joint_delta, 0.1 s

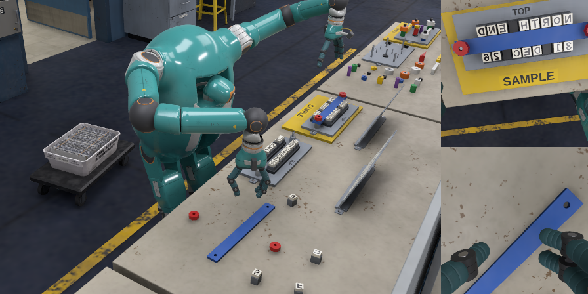R joints 85 61 -65 90 90 -92 -6, 520 -242 91, -1 -1 -100, 61 79 -1, 46, tips 0 -32 146, 12 31 147, -12 31 147. L joints -25 93 62 106 -76 114 -73, 276 517 248, 1 0 -100, 3 -100 0, 126, tips 0 75 145, 12 -74 147, -12 -74 147. Torso joints 470. Base. Camera 1284 -1199 954, -58 63 -51, 72 70 4

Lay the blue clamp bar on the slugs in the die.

R495502505440493498647500t500500500i500500500m500500500 L500500499500500500500500 B500500500
